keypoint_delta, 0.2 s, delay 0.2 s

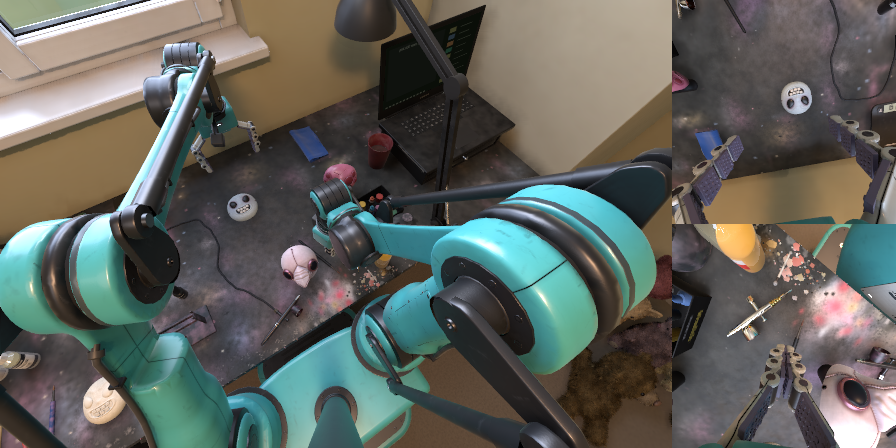R -9 719 300, 0 100 0, -59 0 -80, 0. L -266 578 496, 0 100 0, -85 0 -53, 116. Camera 787, 0 88 47, 100 0 0

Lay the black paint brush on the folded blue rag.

R463504527536500504504500466 L500500500500500500500500500
